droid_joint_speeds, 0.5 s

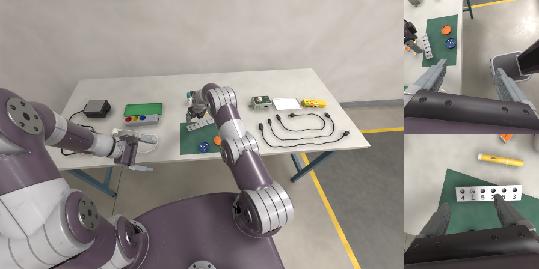R joints -5 84 -23 74 9 30 158, 647 -122 112, 26 10 -96, 34 -94 -1, 86. L joints 13 9 22 125 58 48 5, 343 110 305, 5 -64 -77, -91 29 -30, 94. Torso joints 863. Camera 13 -16 875, 55 -13 -83, -23 -97 0

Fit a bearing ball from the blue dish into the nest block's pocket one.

[0.01, -0.16, 0.01, 0.20, 0.01, -0.05, -0.02, 0.00, 0.00, 0.00, 0.00, 0.00, 0.00, 0.00, 0.00, 0.00, 0.000]
